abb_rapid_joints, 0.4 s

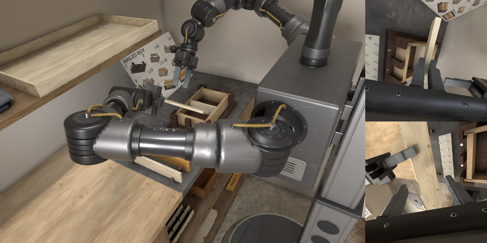R joints 114 29 -106 106 -43 25 -2, 513 -50 1066, -2 57 -82, 3 -82 -57, 73. L joints 98 34 -107 106 -20 5 -8, 567 16 1012, 20 -80 -56, 1 -57 82, 8. Torso joints 705. Base. Camera -36 672 1589, 48 -62 -62, -83 -56 -9
T_ROB_R: MoveAbsJ [114.3,29.4,-106.5,106.5,-43.0,24.7,-2.2], vmax, fine, tool0;
T_ROB_R: g_MoveTo 72.6;
T_ROB_L: MoveAbsJ [97.8,33.9,-106.9,105.9,-20.1,5.2,-7.5], vmax, fine, tool0;
T_ROB_L: g_MoveTo 8.1;
Set_torso [704.9];
Set_base [0.0,0.0,0.0];

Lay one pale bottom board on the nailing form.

T_ROB_R: MoveAbsJ [109.5,25.7,-106.7,106.2,-41.1,18.6,-1.5], vmax, fine, tool0;
T_ROB_L: MoveAbsJ [97.8,33.9,-106.9,105.9,-20.1,5.3,-7.5], vmax, fine, tool0;
T_ROB_L: g_MoveTo 0.0;
